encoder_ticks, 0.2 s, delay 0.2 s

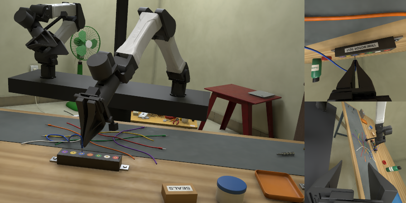R joints -8 -56 151 55 39 93, 207 -160 218, 43 72 -55, 87 -16 47, 75. L joints 17 46 86 -9 99 5, 651 139 52, 84 -9 -54, 12 99 2, 4. Camera 1364 443 396, -94 -18 -28, -21 97 9
1954,1405,3765,2676,2496,3106,75,2247,2575,3024,1944,3178,2101,4

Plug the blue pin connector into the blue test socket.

1954,1405,3765,2676,2496,3106,75,2247,2578,3030,1933,3177,2088,0
